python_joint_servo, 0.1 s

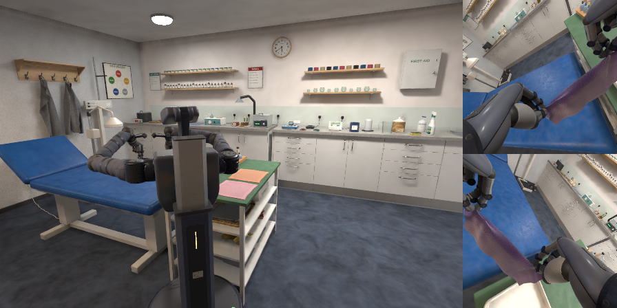R joints 102 6 -85 76 64 -87 71, 621 53 210, 2 0 -100, 100 -4 2, 0, tips 15 49 121, 25 55 125, 1 52 124, -10 43 56, -22 42 51. L joints 86 45 -62 81 74 -78 14, 658 249 210, 2 -1 -100, -94 34 -2, 0, tips 21 -47 122, 22 -61 127, 5 -44 119, -10 -42 56, -22 -42 51. Torso joints 543. Base. Camera -1083 126 625, 93 -29 -24, -30 -95 -1
right.servo_j([1.777, 0.108, -1.486, 1.323, 1.112, -1.515, 1.247])
right.gripper.move(0.000)
right.move_thumb(0.015, 0.049, 0.121)
right.move_index(0.025, 0.055, 0.125)
right.move_middle(0.001, 0.052, 0.124)
right.move_ring(-0.010, 0.043, 0.056)
right.move_little(-0.022, 0.042, 0.051)
left.servo_j([1.504, 0.778, -1.079, 1.420, 1.289, -1.357, 0.237])
left.gripper.move(0.000)
left.move_thumb(0.021, -0.047, 0.122)
left.move_index(0.022, -0.061, 0.127)
left.move_middle(0.005, -0.044, 0.119)
left.move_ring(-0.010, -0.042, 0.056)
left.move_little(-0.022, -0.042, 0.051)
torso.move(0.543)
base.move(0.000, 0.000, 0.000)

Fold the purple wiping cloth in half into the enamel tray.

right.servo_j([1.778, 0.107, -1.486, 1.324, 1.111, -1.517, 1.249])
right.move_thumb(0.019, 0.071, 0.107)
right.move_index(0.020, 0.039, 0.118)
right.move_middle(0.005, 0.039, 0.116)
left.servo_j([1.504, 0.781, -1.078, 1.423, 1.289, -1.356, 0.237])
left.move_thumb(0.019, -0.073, 0.107)
left.move_index(0.020, -0.039, 0.118)
left.move_middle(0.005, -0.041, 0.118)
left.move_ring(-0.011, -0.043, 0.056)
left.move_little(-0.021, -0.042, 0.051)
base.move(0.000, 0.000, -0.118)
